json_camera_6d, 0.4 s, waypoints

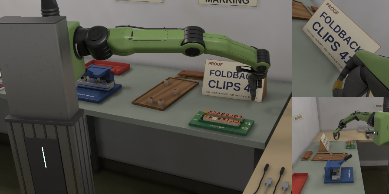R 449 -6 1775, 8 91 41, 14 -42 90, 8, tips 15 30 124, 16 62 125, 6 45 63, -10 42 56. Base. Camera 813, -6 -91 -41
{"arm": {"position": [0.449, -0.006, 1.775], "rotation": [-0.987, 0.011, 0.158, 0.139, -0.417, 0.898], "gripper": 0.008, "thumb": [0.015, 0.030, 0.124], "index": [0.016, 0.062, 0.125], "middle": [0.006, 0.045, 0.063], "ring": [-0.010, 0.042, 0.056]}, "base": [0.000, 0.000, 0.000]}

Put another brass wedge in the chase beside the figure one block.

{"arm": {"position": [0.445, -0.050, 1.755], "rotation": [-0.987, 0.011, 0.159, 0.140, -0.417, 0.898], "gripper": 0.000, "thumb": [0.016, 0.041, 0.121], "index": [0.017, 0.052, 0.122], "middle": [0.006, 0.045, 0.063], "ring": [-0.010, 0.042, 0.056]}, "base": [0.000, 0.000, 0.000]}
